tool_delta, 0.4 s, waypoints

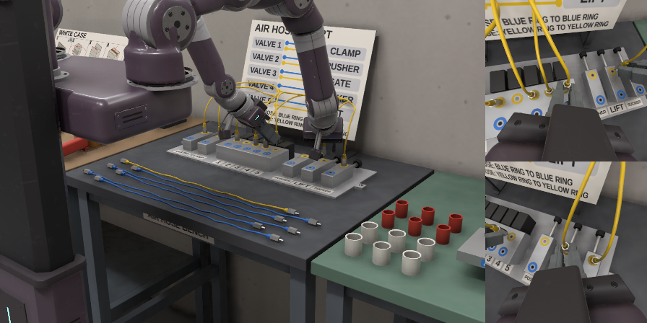R 199 541 1559, 12 73 67, 99 -2 -15, 13. L 68 533 1638, 59 73 34, 49 0 -87, 13. Base. Camera 621, -1 34 94, 100 2 0

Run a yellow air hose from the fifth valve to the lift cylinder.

R494500505502502502487 L492500505502503501487 B500500500
